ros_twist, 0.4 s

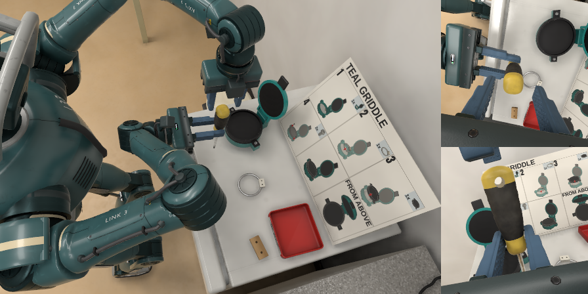R 439 17 1059, 99 0 -14, -1 -100 0, 27. L 451 21 1159, -8 0 -100, 100 1 -8, 52. Base. Camera 328 -354 1743, 14 41 -90, 97 -23 4

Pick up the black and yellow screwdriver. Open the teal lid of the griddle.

right_twist: {linear: {x: 0.000, y: 0.000, z: 0.000}, angular: {x: 0.00, y: 0.00, z: 0.00}}
right_gripper: {position: 0.000}
left_twist: {linear: {x: -0.004, y: -0.009, z: -0.044}, angular: {x: 0.00, y: -0.01, z: 0.00}}
left_gripper: {position: 0.052}
cmd_vel: {linear: {x: 0.000, y: 0.000}, angular: {z: 0.000}}
